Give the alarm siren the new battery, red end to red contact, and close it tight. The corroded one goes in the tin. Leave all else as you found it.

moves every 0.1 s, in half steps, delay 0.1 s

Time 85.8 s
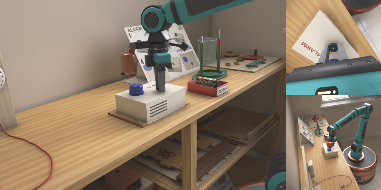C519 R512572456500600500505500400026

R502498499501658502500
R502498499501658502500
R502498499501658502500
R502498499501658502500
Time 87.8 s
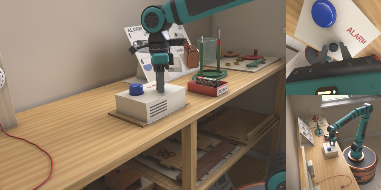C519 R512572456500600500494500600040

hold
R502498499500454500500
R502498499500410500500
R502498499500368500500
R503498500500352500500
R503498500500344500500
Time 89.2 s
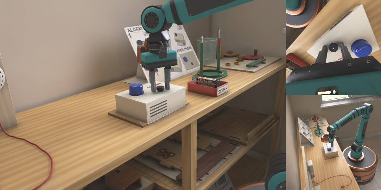C519 R512572456500600500414500449040

R502498499500342500500
R502498499500342500500
R502498499500342500500
R503498500500342500500
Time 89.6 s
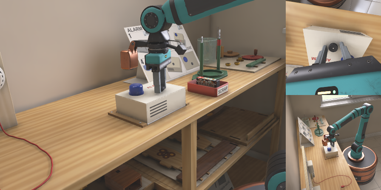C519 R512572456500600500478501403040

R503498500500342500500
R503498500500342500500
R500498500500342500500
R500498500499342498500
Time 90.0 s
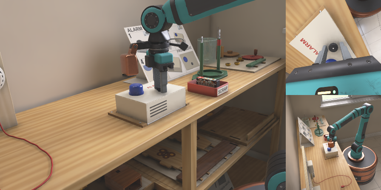C519 R512572456500600501555501417040

R500498500499342498500
R502498499499342498500
R502498499500342500500
R502498499500354500500
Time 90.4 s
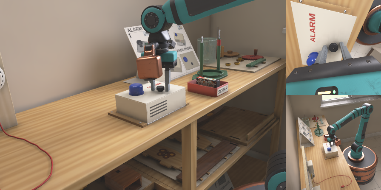C519 R512572456500600500599500483040

R502498499500370500500
R502498499500406500500
R502498499500444500460
hold
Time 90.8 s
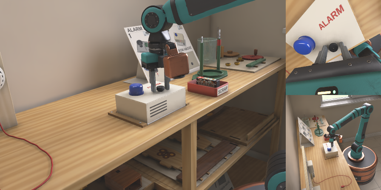C519 R512572456499600500589501546040

hold
hold
R502498499502502499500
R502498499500536500500
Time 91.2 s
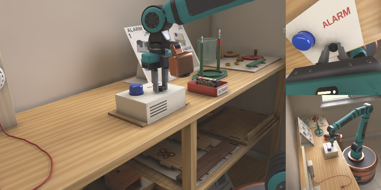C519 R512572456499600500586501552026

R502498499500580500500
R502498499500622500500
R502498499500644500500
R502498499500654500500
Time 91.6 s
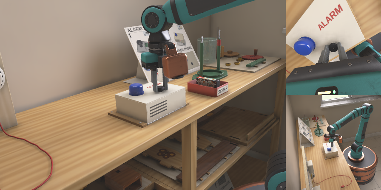C519 R512572456499600500599500516026

R502498499500656500500
R502498499500658500500
R502498499498658501500
R502498499498658501500
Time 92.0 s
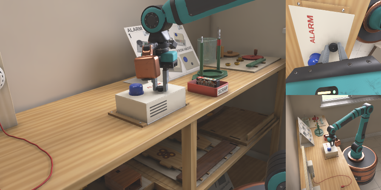C519 R512572456500600501580500440026

R502498499498658501500
R502498499498658501500
R502498499498658501500
R502498499500658500500
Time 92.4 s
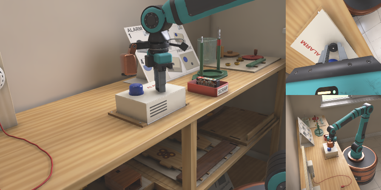C519 R512572456500600500511500401026

R502498499500658500500
R502498499501658502500
R502498499501658502500
R502498499501658502500
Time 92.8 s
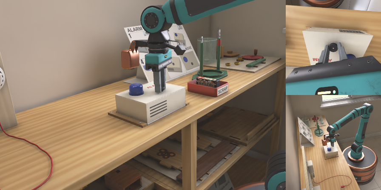C519 R512572456500600500436500423026

R502498499501658502500
R502498499501658502500
R502498499500658500500
R502498499500658500500
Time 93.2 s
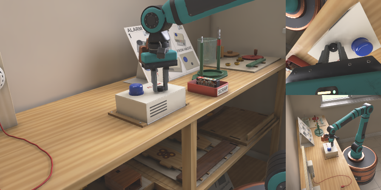C519 R512572456500600500400500494026

R502498499500658500500
R502498499500658500500
R502498499500658500500
R502498499501650502500
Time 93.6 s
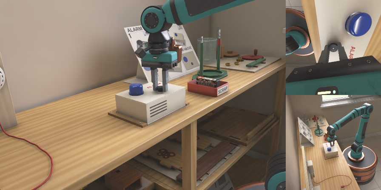C519 R512572456500600500427500568026

R502498499501636502500
R502498499501604502500
R502498499500564500514
hold
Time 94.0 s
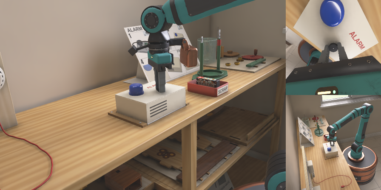C519 R512572456500600500486500599026

hold
hold
hold
hold
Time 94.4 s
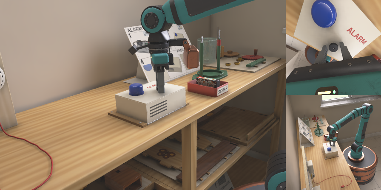C519 R512572456500600500494500600040

R502498499501456502500
R502498499501410502500
R502498499500368500500
R502498499500350500500
R501498502500344500500
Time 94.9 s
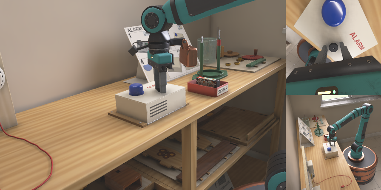C519 R512572456500600500454500589040

R503498500500344500500
R503498500500342500500
R502498499501342502500
R502498499501342502500
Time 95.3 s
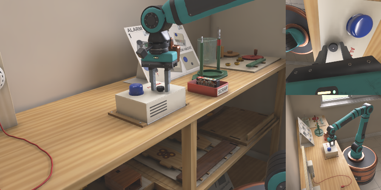C519 R512572456500600500404500528040

R502498499501342502500
R502498499500342500500
R502498499500342500500
R502498499500342500500
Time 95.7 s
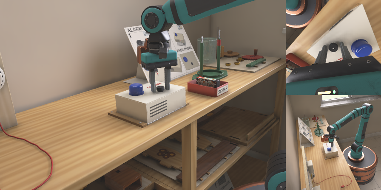C519 R512572456500600500414500449040

R502498499500342500500
R502498499500342500500
R502498499500342500500
R502498499500342500500
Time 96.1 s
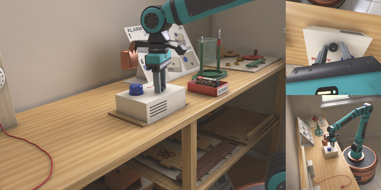C519 R512572456500600500478501403040

R503498500500342500500
R503498500500342500500
R501498502500342500500
R500498500499342498500
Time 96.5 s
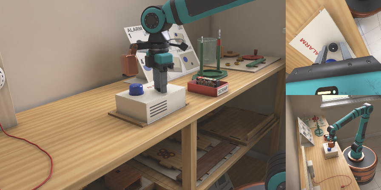C519 R512572456500600501555501417040

R500498500499342498500
R502498499499342498500
R502498499500342500500
R502498499500354500500
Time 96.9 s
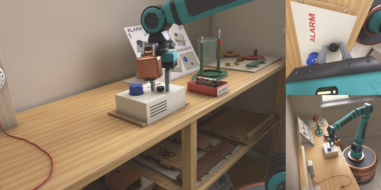C519 R512572456500600500599500483040

R502498499500370500500
R502498499500406500500
R502498499500444500460
hold
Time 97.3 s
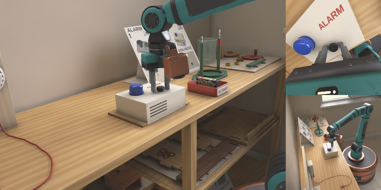C519 R512572456499600500589500546040

hold
hold
R502498499502502499500
R502498499500536500500
